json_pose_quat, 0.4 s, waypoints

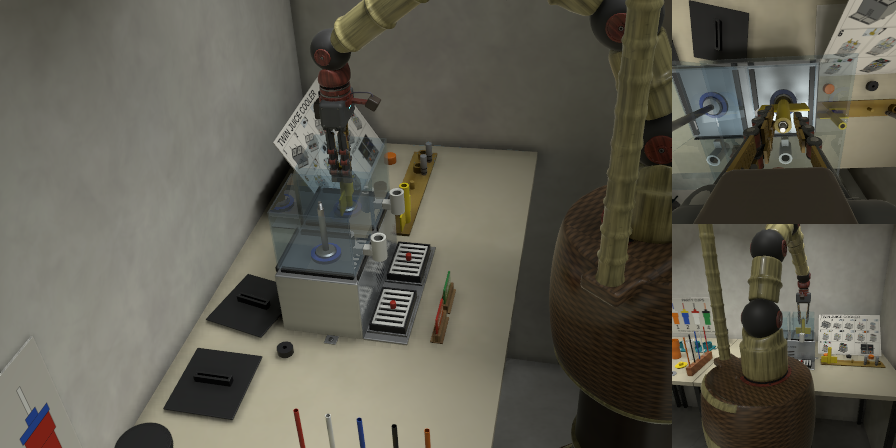R 584 325 262, 0 0 -100, 63 -77 0, 31. Base. Camera -666 1104 1164, 70 -42 -58, -57 -82 -10
{"arm": {"position": [0.584, 0.325, 0.262], "rotation": [0.000, -0.942, -0.336, 0.002], "gripper": 0.031}, "base": [0.000, 0.000, 0.000]}

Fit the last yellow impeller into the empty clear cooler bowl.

{"arm": {"position": [0.584, 0.325, 0.304], "rotation": [0.001, -0.942, -0.336, 0.002]}}
